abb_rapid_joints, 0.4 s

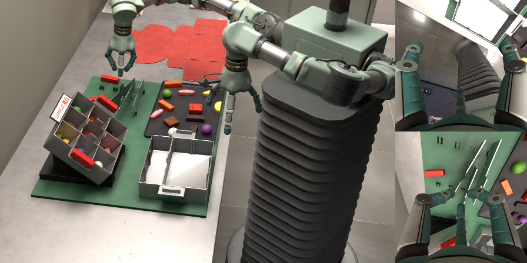R joints 32 96 -31 94 -124 107 40, 339 -631 165, 3 -8 -100, -28 96 -8, 28, tips 0 -22 147, 19 11 146, -20 11 147. L joints 110 4 -84 85 -113 122 -49, 449 -57 309, 0 0 -100, 0 -100 0, 142, tips 0 82 147, 71 -41 147, -71 -41 147. Torso joints 402. Base. Camera 1588 746 1259, -63 -51 -59, -65 76 4
T_ROB_R: MoveAbsJ [31.8,96.1,-31.4,93.7,-123.7,107.1,40.3], vmax, fine, tool0;
T_ROB_R: g_MoveTo 28.5;
T_ROB_R: Set_thumb [0.0,-22.4,146.6];
T_ROB_R: Set_index [18.9,10.9,146.1];
T_ROB_R: Set_middle [-19.6,11.1,146.7];
T_ROB_L: MoveAbsJ [110.1,4.2,-84.1,84.6,-112.9,122.4,-49.3], vmax, fine, tool0;
T_ROB_L: g_MoveTo 142.1;
T_ROB_L: Set_thumb [0.0,82.0,146.6];
T_ROB_L: Set_index [71.1,-41.1,146.5];
T_ROB_L: Set_middle [-71.1,-41.0,146.5];
Set_torso [402.0];
Set_base [0.0,0.0,0.0];

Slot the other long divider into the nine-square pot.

T_ROB_R: MoveAbsJ [36.7,87.6,-33.0,92.9,-130.6,114.1,32.8], vmax, fine, tool0;
T_ROB_R: g_MoveTo 28.7;
T_ROB_R: Set_thumb [0.0,-22.2,146.5];
T_ROB_R: Set_index [19.5,11.3,145.6];
T_ROB_R: Set_middle [-19.9,11.2,145.8];
T_ROB_L: MoveAbsJ [109.9,4.2,-84.1,84.8,-113.1,122.3,-49.1], vmax, fine, tool0;
Set_torso [403.9];
Set_base [0.1,0.1,0.0];
